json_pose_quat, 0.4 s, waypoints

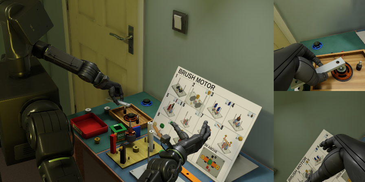R 505 -220 250, 42 89 16, 90 -43 1, 81, tips 13 -10 103, 18 89 104, 3 90 105, -11 90 102, -24 88 86. L 496 301 80, 20 -38 -90, -88 -48 1, 7, tips 13 -25 104, 13 -51 106, 5 -37 55, -8 -35 50, -18 -34 45. Base. Camera -98 -1059 884, 40 80 -45, 90 -45 0
{"right": {"position": [0.505, -0.220, 0.250], "rotation": [0.404, -0.546, -0.348, -0.647], "gripper": 0.081, "thumb": [0.013, -0.010, 0.103], "index": [0.018, 0.089, 0.104], "middle": [0.003, 0.090, 0.105], "ring": [-0.011, 0.090, 0.102], "little": [-0.024, 0.088, 0.086]}, "left": {"position": [0.496, 0.301, 0.080], "rotation": [0.115, 0.840, -0.497, 0.186], "gripper": 0.007, "thumb": [0.013, -0.025, 0.104], "index": [0.013, -0.051, 0.106], "middle": [0.005, -0.037, 0.055], "ring": [-0.008, -0.035, 0.050], "little": [-0.018, -0.034, 0.045]}, "base": [0.000, 0.000, 0.000]}

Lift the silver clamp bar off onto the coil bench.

{"right": {"rotation": [0.404, -0.546, -0.348, -0.646]}, "left": {"position": [0.470, 0.341, 0.080], "rotation": [0.076, 0.912, -0.350, 0.198], "gripper": 0.000, "thumb": [0.014, -0.035, 0.102], "index": [0.014, -0.042, 0.103], "middle": [0.005, -0.038, 0.054], "ring": [-0.008, -0.035, 0.048], "little": [-0.018, -0.035, 0.044]}}
